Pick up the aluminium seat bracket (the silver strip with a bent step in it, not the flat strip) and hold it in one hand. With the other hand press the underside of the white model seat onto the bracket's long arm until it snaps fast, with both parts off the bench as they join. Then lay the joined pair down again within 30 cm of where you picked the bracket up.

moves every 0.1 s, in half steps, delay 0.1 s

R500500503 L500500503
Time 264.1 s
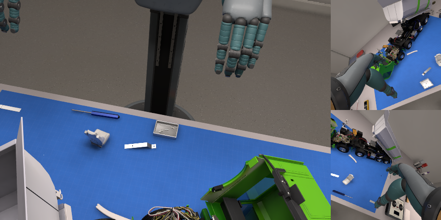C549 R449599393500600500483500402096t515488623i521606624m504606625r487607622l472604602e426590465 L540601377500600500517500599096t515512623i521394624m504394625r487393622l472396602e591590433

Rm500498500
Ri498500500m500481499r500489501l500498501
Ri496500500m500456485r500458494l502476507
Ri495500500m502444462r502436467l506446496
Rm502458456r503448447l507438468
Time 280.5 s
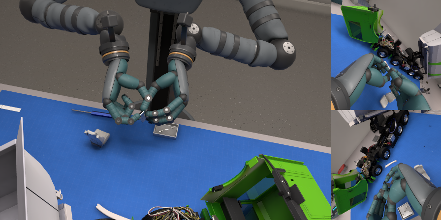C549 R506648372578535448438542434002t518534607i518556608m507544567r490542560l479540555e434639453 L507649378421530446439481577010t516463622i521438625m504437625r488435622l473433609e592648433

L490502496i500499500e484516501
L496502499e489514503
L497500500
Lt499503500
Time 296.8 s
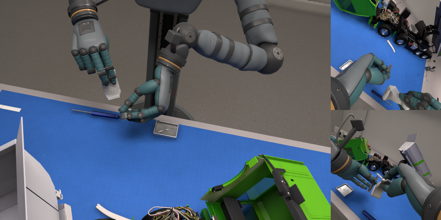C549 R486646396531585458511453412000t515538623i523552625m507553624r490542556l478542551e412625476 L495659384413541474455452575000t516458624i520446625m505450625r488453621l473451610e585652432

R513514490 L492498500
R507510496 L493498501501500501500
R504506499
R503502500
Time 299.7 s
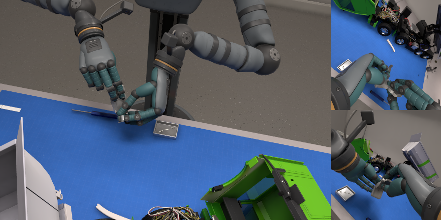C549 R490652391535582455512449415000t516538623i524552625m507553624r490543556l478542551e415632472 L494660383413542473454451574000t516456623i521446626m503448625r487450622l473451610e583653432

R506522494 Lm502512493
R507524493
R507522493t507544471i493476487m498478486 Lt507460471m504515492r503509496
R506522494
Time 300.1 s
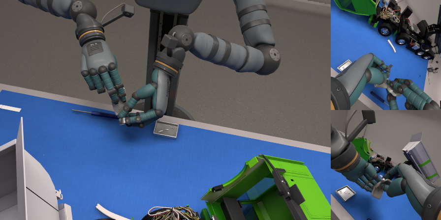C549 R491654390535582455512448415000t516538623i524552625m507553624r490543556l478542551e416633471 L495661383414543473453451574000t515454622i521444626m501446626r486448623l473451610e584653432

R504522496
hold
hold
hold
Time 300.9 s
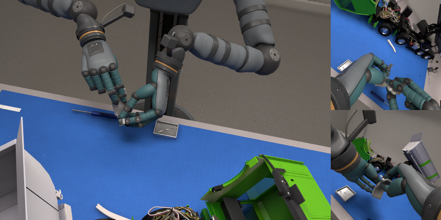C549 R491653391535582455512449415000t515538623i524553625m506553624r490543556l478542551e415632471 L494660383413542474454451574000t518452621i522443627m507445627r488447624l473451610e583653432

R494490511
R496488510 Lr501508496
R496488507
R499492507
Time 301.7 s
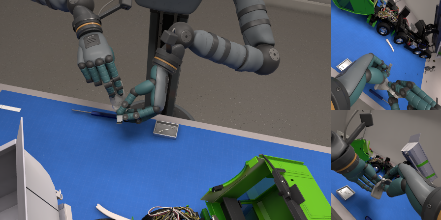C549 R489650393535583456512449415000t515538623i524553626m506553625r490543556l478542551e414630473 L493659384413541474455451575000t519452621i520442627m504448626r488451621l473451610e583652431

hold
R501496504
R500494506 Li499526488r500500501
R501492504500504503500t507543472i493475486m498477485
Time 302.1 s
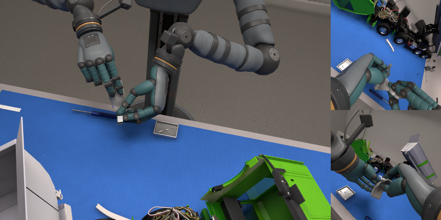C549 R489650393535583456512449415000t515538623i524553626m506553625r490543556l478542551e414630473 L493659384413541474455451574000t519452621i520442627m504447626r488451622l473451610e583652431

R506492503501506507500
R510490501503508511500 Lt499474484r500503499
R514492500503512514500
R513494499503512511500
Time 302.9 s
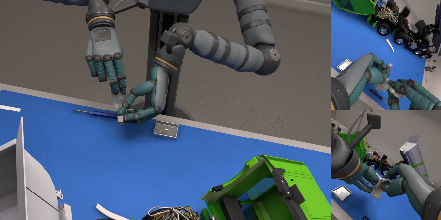C549 R491648392521587455509453412000t515538623i524553626m507553625r490543556l478542551e418628465 L493659384413541474455451574000t519452621i521442627m504447626r487451622l473451610e583652431

hold
R504500501499494504500
R507502499496488510500
R508504497494484511500 Lt497474484m501510495
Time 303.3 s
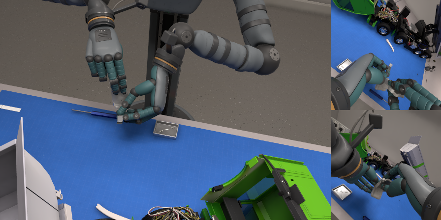C549 R491648392519587455514452413000t515538623i524553626m507553625r490543556l478542551e418627465 L493659384413541474455451574000t519452621i521442627m504447626r487451622l473451610e583652431

R507504499494486511500m497476484
R504504499496492507500
R503506497499496501500 Lt496474484m500509495
R504508496 Lt497472482i498528487m500510495
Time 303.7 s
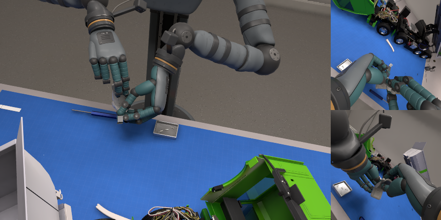C549 R492649391518587454523451416000t515538623i524552625m507553625r490543556l478542551e418627465 L493659384413541474455451574000t518452621i521442627m505447626r487451622l473451610e583652431

R504510496 Lt498468478i498530485m500512494r501503499
R506510497 Lt500465474i498533482m501514492
R506512497 Lt501463472i498534481m502515491r501504499
R506512497 Lt501464473i498535481m503516491
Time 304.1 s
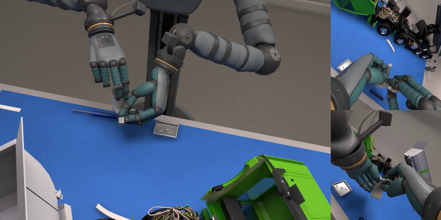C549 R492650390518587454523451416000t515538623i524552625m507553625r490543556l478542551e418628465 L494659384413541474455451574000t517451621i520442627m501447626r487450623l473451610e583652431

R504512499 Lm504516490
hold
Lt500465474m501515492
hold
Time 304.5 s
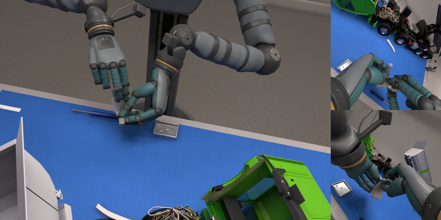C549 R492651390518587454523450416000t515538623i524552625m507553625r490543556l478542551e418628465 L494660383413542474454451574000t518451621i521442627m503447626r486450623l473451610e584653432

Rt508544472i494477487m497476483 Lm502516491
Lm504518489
R506504503
R503500506 Lt499465474m502515491
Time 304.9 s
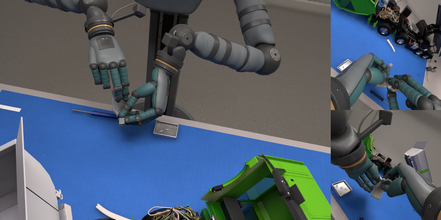C549 R492651390518587454523450416000t515538623i523552625m507553625r490543556l478542551e418628465 L494660383413542474454451574000t518451621i521442627m504447626r486450623l473451610e584653432

R501494507500502497500 Lm500514492
R499492510500502494500
R497492508501504487500 Lm504518489
R493492507501506482500 Lt498466476i498534482m504516490r501503499
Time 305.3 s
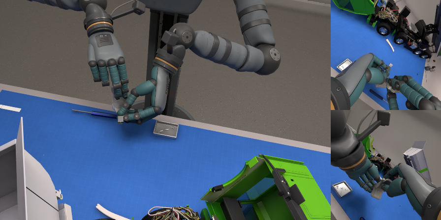C549 R492650391522586454519450416000t515538623i523552625m507553625r490543556l478542551e417628467 L493659384412541474455451575000t518451621i521442627m502447626r486451623l473451610e583652431

R493494504500506483500 Lt495472482i498530485m503513492r501502499
R494494503499506487500 Lt493475485i498528487m501510495r501501499
Lm500509496
Lt494474484m498506497
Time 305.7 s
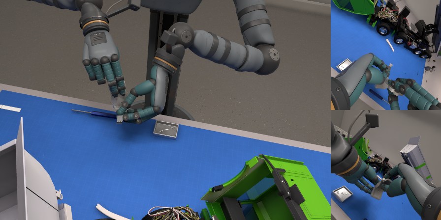C549 R491649392528584453511449415000t515538623i523552625m507553625r490543556l478542551e416630469 L493659384413541474455451574000t517452621i521442627m506446627r487450623l473451610e583652431

Li498527487m499509495
Lt496470480i498529485m500512494r501505498
R501500501 Lt498465474i498533482m500514492r501506497
R503504503493504499500 Lt499463472i498534481m500515491
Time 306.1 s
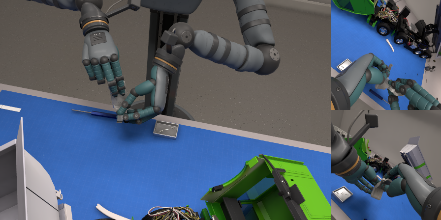C549 R491649392528584453511448415000t515538623i523552625m507553625r490543556l478542551e416630469 L493659384413541474455451574000t517452621i521442627m505446627r487449623l473451610e583652431

R506506506487506499500 Lm500515492
R513504507487504499500e517560500 Lt499464473m502516491r501505498
R508504503490504499500e530600507 Lt498466476i499533482m504517490r501504499
R501508499496506499500m497475482e540610511 Lt499464473i499535480m504518489
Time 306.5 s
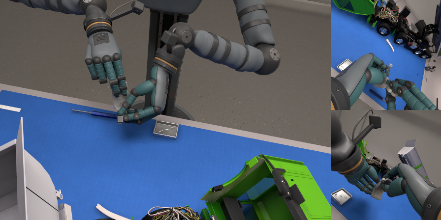C549 R492650392527579445508442419000t515538623i523552625m507553625r490543556l478542551e419642470 L493659384413541474455451574000t517451621i520442627m503446626r487449623l473451610e583652431

R499510496497504500500e545598514 Li499535481m502516491r501505498
R503510494497500500500e559596514 Lm501515492
R501514496497502500500e579604520
R501514496e595600521 Lm499514492
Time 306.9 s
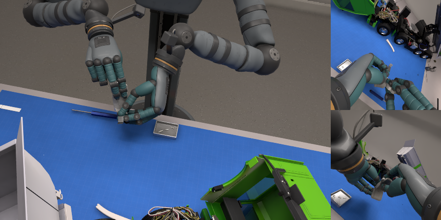C549 R492651391527578443507440420000t515538623i523552625m506553625r490543556l478542551e432663473 L494659384413542474454451574000t517451621i520442627m506445627r486448624l473451610e583652431

R499516496e600586521
R497516494e572554515 Lm500516491
Re533522507 Lm503519489r502507497l500503499
hold
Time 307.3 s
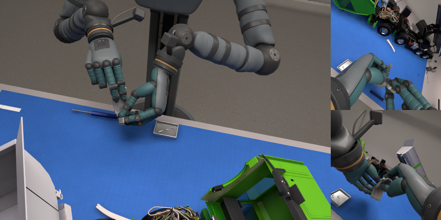C549 R491652391526578443506439421000t515539623i523553625m506553625r490543556l478542551e446675476 L494660383413542474454451574000t516451620i520442627m504445627r486447624l472451610e583653431

Lm501518490l500502499
Lm502518489r502508496
L496490507501500501500
L496490507506500503500t499465474m499515492l499499500
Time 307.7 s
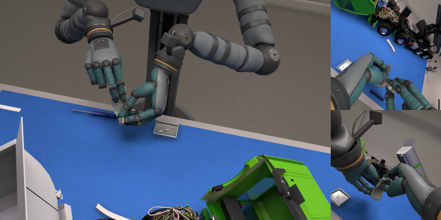C549 R491652391526578443506439421000t515539623i523553625m506553625r490543556l478542551e446675476 L494660383413542474454451574000t516451620i520442627m506445627r486447624l472452609e583653431

L494490509507500504500
L493488507510500504500m499516491
L493488507510500504500
R501510499 L493488507509500506500m501518489r502509496l501501500
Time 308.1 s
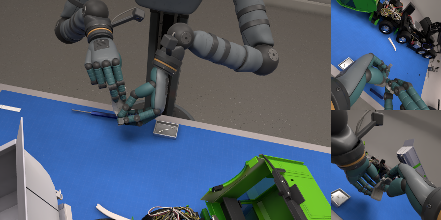C549 R491652391526578443506439421000t515539623i523553625m506553625r490543556l478542551e446675476 L493660383413543476453445569000t515451620i520442627m500445627r486447624l471451609e582652431

Li499535480m505521487
Rt508542473m497474481
R503510500501500499500 Lm502519489
Lm501518490
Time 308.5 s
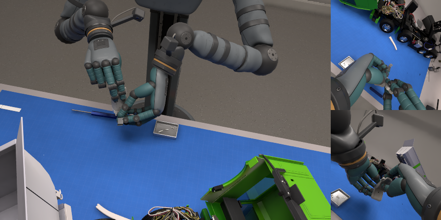C549 R491652391526578443506439421000t515539623i523553626m506553625r490543556l478542551e446675476 L493660384413543476454443568000t515451620i520442627m504445627r486447624l471451609e581652430

hold
L499492504
L501496501
L504500499
L506504494e508496500
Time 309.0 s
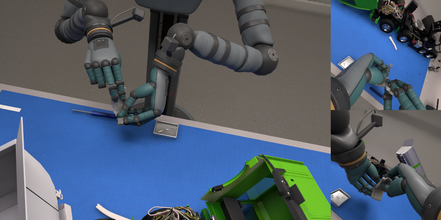C549 R491653391526578443506440421000t515539623i523553626m506553625r490543556l478542551e446675476 L493660383412542477454443569000t515451620i520442627m504445627r486447624l471451609e582652431

R503506500 L506506494500498503500
L506508494500494503500
L503508497499490504500
L499506501496488507500t498469479i499532483m501516491r502507497l499499500
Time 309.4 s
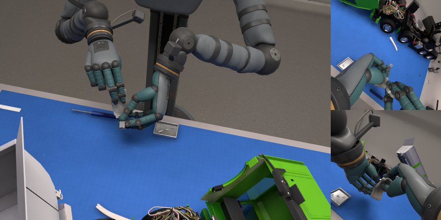C549 R491654390526578443506440420000t516539623i523553626m506553625r490543556l478542551e446675477 L494662381412540474454443568000t516451621i520442627m504446627r486448624l472452609e583653432

Ri494477488 L497504503497490506500t495475484i499528486m501513492r502506498
Lt495474484i499529486m500513493
Lt496472483m499511494l502501500
Lt495475485i499527487m501512494r501505498
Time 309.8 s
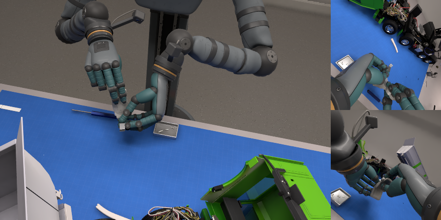C549 R491654390527578443506440420000t516539623i524553626m506553625r490543556l478542551e446675477 L494663381413537469452442566000t515452621i520443626m504446627r486448624l471451609e582655432

Lm502513493
L501498504
L500496506497500497500t496474485m499510495l499500500
L500494506499500496500
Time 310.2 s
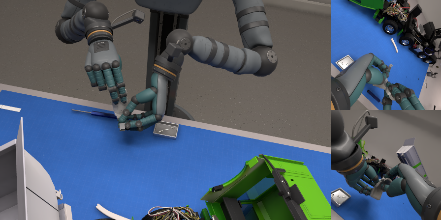C549 R491654390527578443506440420000t516539623i525553626m506553625r490543556l478542551e446675477 L494662381413538469452442566000t515453621i521443626m507445627r486448624l472452609e582655432

L499492507500500497500
L499492507m500511494
L499490507t497472482i499528486m500512493
L497488508504500501500t498468479i498530484m500514492r502506497l502502499
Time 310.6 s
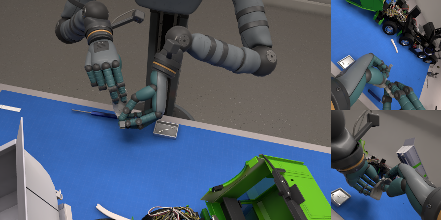C549 R491653390527578443506440420000t516539623i525553626m506553625r490543556l478542551e446675477 L494661382414539468450444566000t515453621i520443626m505445627r486448624l470450610e581654432

L496488507t500465475i499532482m500515491r502507497
Rm498474480 L496488507504498501500t501464474i499534481m502517490l504504498
L496488507504498501500m504519488r502509496
L496488507m505520488r502508496
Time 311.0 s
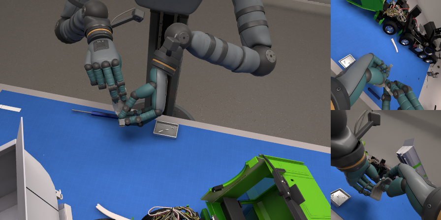C549 R491652391527578443506440421000t516539623i525553626m506553625r490543556l478542551e446675476 L494660383414540469450442564000t515452621i520443626m501446627r486447624l469449610e580653431

Lm504519488
Lm502517490r502509496
hold
hold
L497490506503500503500m501516491r501508496
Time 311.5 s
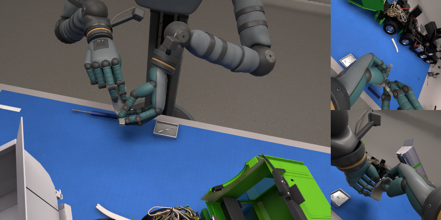C549 R491652391527578443506440421000t516539623i525553626m506553625r490543556l478542551e446675476 L494660383414540469450442564000t515451621i520443626m504445627r487447624l469449610e580653431

L497490508506500503500
L497490508506500503500m502517490
L497490508506500503500m505520488r502508497l504505498
L497490508506500503500
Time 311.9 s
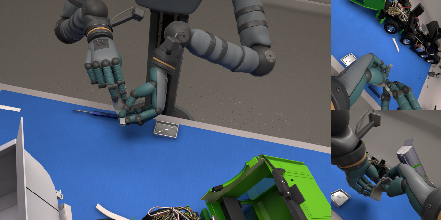C549 R491652391527578443506440420000t516539623i525553626m506553625r490543556l478542551e446675476 L494660383414541470450439562000t515451621i520443626m502446627r485447624l469449610e580653431

Lm503519489
Lm502517490
Rt506541474
hold
L496492504499502501500
L499494501493502501500
